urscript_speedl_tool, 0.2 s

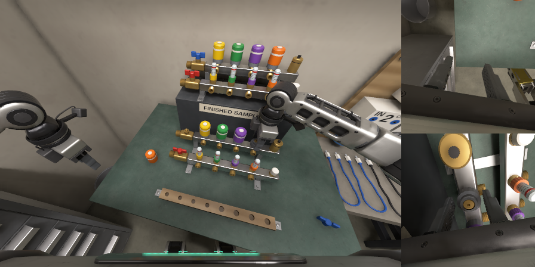R 216 419 308, 0 100 1, -20 1 -98, 48. L -352 378 201, 0 100 0, 91 0 -42, 51. Base. Head 0 50. Camera 1331, 0 77 64, 100 0 0

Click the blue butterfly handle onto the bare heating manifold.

speedl(in_tool([0.001, -0.002, -0.056, 0.00, 0.00, 0.00]), a=5) # right
rq_move(144) # right
speedl(in_tool([0.000, 0.000, 0.000, 0.00, 0.00, 0.00]), a=5) # left
rq_move(137) # left
set_base([0.000, 0.000, 0.00])
set_head([0.00, 0.00])
